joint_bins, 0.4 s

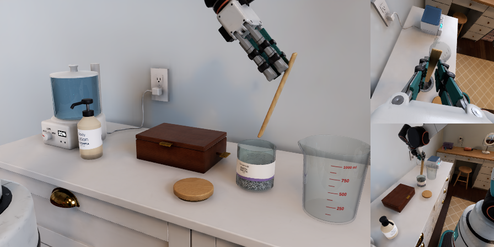R joints 17 18 124 -39 79 -103, 558 -297 284, 0 -66 -75, -100 0 0, 23. Torso joints 82. Camera -145 -475 353, 84 48 -27, 49 -87 0

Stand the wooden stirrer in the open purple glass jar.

128 134 138 128 128 128 0 128
